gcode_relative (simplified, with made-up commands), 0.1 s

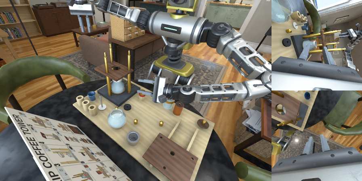R 385 -369 1103, 0 0 -100, 65 -76 0, 24. L 402 38 930, 22 -96 -17, -39 -25 89, 42. Base. Camera 792 312 1296, -61 -47 -64, -64 77 4

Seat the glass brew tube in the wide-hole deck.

T2 G91 G1 X-15.0 Y16.8 Z1.4 A6.0 B-4.6 C-7.7 S65.9
